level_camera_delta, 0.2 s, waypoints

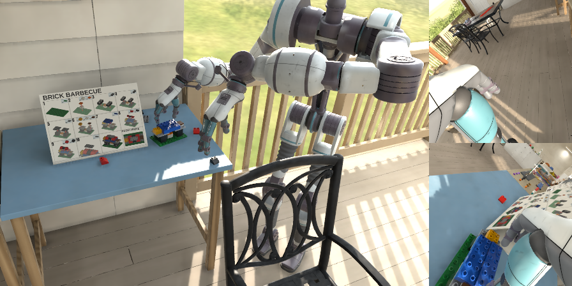R -176 921 1573, -8 99 8, -78 -1 -63, 50, tips 22 8 154, 22 104 153, 9 54 93. L 47 677 1041, 0 100 0, 54 0 84, 119, tips 21 13 152, 30 -130 154, 6 -130 154. Base. Camera 1803, 4 56 83, 100 -7 0

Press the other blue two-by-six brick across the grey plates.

R502503499495500496488t501510489i501495492m500500499 L500500500 B500500500
